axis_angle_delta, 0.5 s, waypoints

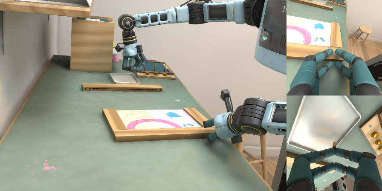R 450 -469 43, -28 3 -96, -69 -70 18, 0, tips 19 -6 109, 19 7 109, -19 5 108, -19 -6 108. L 280 69 29, 3 -84 -54, -97 -14 18, 4, tips 19 10 131, 19 -10 131, -19 -10 131, -19 10 131. Base. Camera 641 898 396, -16 -94 -31, -99 13 10

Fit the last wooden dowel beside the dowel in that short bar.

right position: -5.9 11.7 0.8; rotation: 0.16 -0.03 0.99 60.9; thumb: 0.0 0.8 -0.6; index: 0.0 -1.3 -1.1; middle: 0.0 -1.1 -0.9; ring: 0.0 1.1 -0.9
left position: 0.0 0.0 0.0; gripper: 0.4; thumb: 0.0 0.0 -0.1; index: 0.0 0.0 0.0; middle: 0.0 -0.1 0.1; ring: 0.0 0.0 0.0
base: 0.0 0.0 0.0
